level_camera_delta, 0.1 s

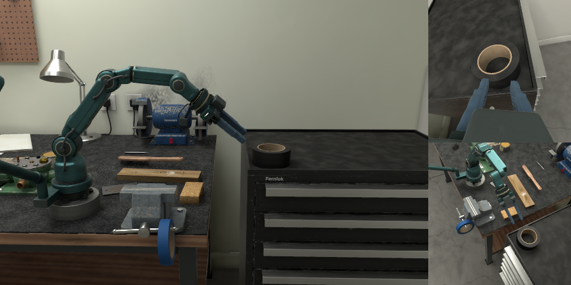R 78 278 1028, 74 66 13, -11 30 -95, 33. Camera 511, 0 28 96, 100 0 0

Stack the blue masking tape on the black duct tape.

R463506447540541506500
